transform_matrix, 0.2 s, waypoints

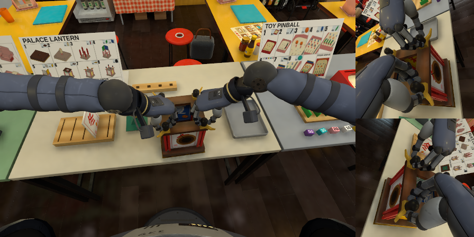R 431 -89 217, 0 0 -100, 17 99 0, 17, tips 15 31 124, 25 62 126, 6 62 125, -10 41 57, -21 40 52. L 413 40 217, 0 0 -100, -56 83 0, 18, tips 15 -30 124, 23 -63 125, 6 -63 125, -10 -41 57, -21 -41 52. Base. Head 0 56. Camera 121 0 693, 56 0 -83, 0 -100 0
right matrix: -0.986 0.166 0.003 0.431 0.166 0.986 0.000 -0.089 -0.003 0.001 -1.000 0.217; gripper: 0.017; thumb: 0.015 0.031 0.124; index: 0.025 0.062 0.126; middle: 0.006 0.062 0.125; ring: -0.010 0.041 0.057; little: -0.021 0.040 0.052
left matrix: -0.828 -0.560 0.000 0.413 -0.560 0.828 0.003 0.040 -0.002 0.003 -1.000 0.217; gripper: 0.018; thumb: 0.015 -0.030 0.124; index: 0.023 -0.063 0.125; middle: 0.006 -0.063 0.125; ring: -0.010 -0.041 0.057; little: -0.021 -0.041 0.052
base: 0.000 0.000 0.000
head: -0.002 0.978

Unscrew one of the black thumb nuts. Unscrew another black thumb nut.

right matrix: -0.976 -0.219 -0.005 0.431 -0.219 0.976 -0.001 -0.089 0.005 0.000 -1.000 0.216; gripper: 0.002; thumb: 0.015 0.042 0.121; index: 0.023 0.055 0.124; middle: 0.006 0.057 0.123; ring: -0.011 0.042 0.057
left matrix: -0.549 -0.836 -0.001 0.414 -0.836 0.549 0.003 0.040 -0.002 0.002 -1.000 0.218; gripper: 0.003; thumb: 0.017 -0.041 0.121; index: 0.022 -0.059 0.124; middle: 0.006 -0.058 0.123; little: -0.021 -0.042 0.051
